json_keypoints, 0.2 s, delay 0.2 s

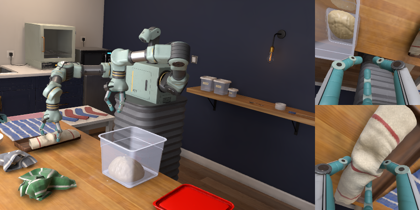R 570 -143 949, 0 0 -100, 7 -100 0, 62, tips 0 -52 146, 26 18 146, -27 19 146. L 408 176 1162, -1 0 -100, 71 -70 0, 30, tips 0 23 147, 20 -11 147, -20 -12 147. Base. Camera 1332 1321 1579, -70 -67 -25, -70 70 9
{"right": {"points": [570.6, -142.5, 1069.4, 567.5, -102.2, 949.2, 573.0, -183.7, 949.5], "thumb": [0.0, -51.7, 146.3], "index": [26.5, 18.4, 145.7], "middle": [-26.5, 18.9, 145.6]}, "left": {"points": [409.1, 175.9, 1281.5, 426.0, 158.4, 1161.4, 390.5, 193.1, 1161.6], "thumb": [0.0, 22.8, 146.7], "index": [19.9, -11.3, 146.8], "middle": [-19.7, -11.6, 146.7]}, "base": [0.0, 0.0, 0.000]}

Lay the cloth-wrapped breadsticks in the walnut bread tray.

{"right": {"points": [568.7, -175.2, 1068.8, 566.0, -142.2, 948.7, 570.5, -209.2, 948.9], "thumb": [0.0, -41.7, 145.5], "index": [22.0, 12.9, 144.5], "middle": [-22.9, 13.1, 144.3]}, "left": {"points": [409.0, 175.8, 1281.5, 426.0, 158.3, 1161.4, 390.4, 193.0, 1161.7], "thumb": [0.0, 22.5, 146.7], "index": [19.6, -11.3, 146.5], "middle": [-19.7, -11.7, 146.6]}, "base": [0.1, 0.0, 0.000]}
